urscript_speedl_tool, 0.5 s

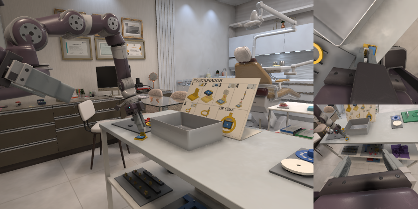R -198 29 359, 54 50 68, 77 4 -64, 94. L -84 267 904, 32 93 -17, -44 -1 -90, 14. Base. Camera 320, -1 17 98, 100 4 0

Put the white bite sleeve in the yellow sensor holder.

speedl(in_tool([0.000, 0.000, 0.000, 0.00, 0.00, 0.00]), a=5) # right
rq_move(0) # right
speedl(in_tool([-0.011, 0.001, 0.026, 0.02, -0.02, -0.01]), a=5) # left
rq_move(165) # left
set_base([0.000, 0.000, 0.000])
